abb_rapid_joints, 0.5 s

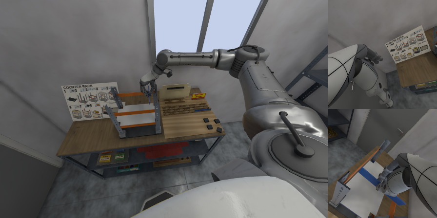R joints 76 61 -72 102 110 -52 -32, 650 -149 1166, 2 1 -100, 15 99 1, 0, tips 17 43 134, 25 58 135, 7 57 135, -12 55 132. L joints 44 96 -8 120 90 -87 42, 537 442 1433, 0 0 -100, -100 0 0, 104, tips 9 10 133, 25 -112 135, 7 -113 135, -11 -113 131. Torso joints 900. Base. Head -23 47. Camera 130 -29 1598, 63 -27 -73, -39 -92 0
T_ROB_R: MoveAbsJ [75.9,60.7,-71.8,101.9,109.5,-51.8,-32.4], vmax, fine, tool0;
T_ROB_R: g_MoveTo 0.0;
T_ROB_R: Set_thumb [17.3,43.3,134.3];
T_ROB_R: Set_index [24.9,58.5,135.0];
T_ROB_R: Set_middle [6.9,56.6,134.9];
T_ROB_R: Set_ring [-12.1,54.9,131.9];
T_ROB_L: MoveAbsJ [43.8,95.6,-8.0,120.4,90.4,-86.6,42.0], vmax, fine, tool0;
T_ROB_L: g_MoveTo 103.7;
T_ROB_L: Set_thumb [8.8,9.9,133.1];
T_ROB_L: Set_index [24.9,-112.5,134.8];
T_ROB_L: Set_middle [6.5,-112.6,135.3];
T_ROB_L: Set_ring [-11.3,-113.2,131.3];
Set_torso [899.9];
Set_base [0.0,0.0,0.0];
Set_head [-22.8,46.9];

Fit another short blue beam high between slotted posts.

T_ROB_R: MoveAbsJ [71.9,63.4,-71.1,102.7,109.7,-51.2,-36.3], vmax, fine, tool0;
T_ROB_R: Set_thumb [17.8,58.3,128.2];
T_ROB_R: Set_index [23.6,51.4,132.2];
T_ROB_R: Set_middle [6.6,50.8,132.0];
T_ROB_R: Set_ring [-12.0,53.4,131.2];
T_ROB_L: MoveAbsJ [43.6,95.6,-7.9,120.4,90.4,-86.5,42.0], vmax, fine, tool0;
Set_base [0.1,0.1,0.0];
Set_head [-22.9,47.0];
